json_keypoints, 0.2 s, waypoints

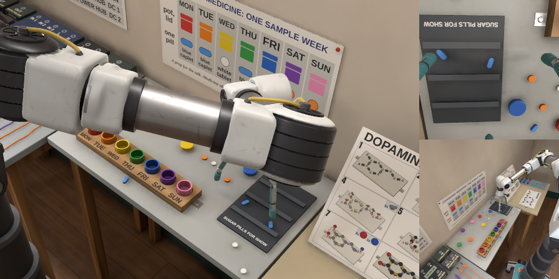R 455 -402 858, 3 4 -100, 64 77 5, 175, tips 0 -97 200, 83 48 200, -83 48 200. Base. Camera -352 -718 1805, 64 36 -68, 51 -86 2
{"arm": {"points": [451.1, -406.8, 978.3, 393.3, -477.0, 853.2, 517.1, -326.8, 863.7], "thumb": [0.0, -96.8, 199.8], "index": [83.0, 47.7, 199.6], "middle": [-82.9, 47.8, 199.6]}, "base": [0.0, 0.0, 0.000]}

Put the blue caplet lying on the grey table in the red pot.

{"arm": {"points": [450.6, -406.6, 975.7, 392.7, -476.9, 850.8, 516.7, -326.8, 861.0], "thumb": [0.0, -96.8, 199.9], "index": [83.3, 47.8, 199.5], "middle": [-83.3, 48.0, 199.5]}, "base": [0.0, -0.1, 0.000]}
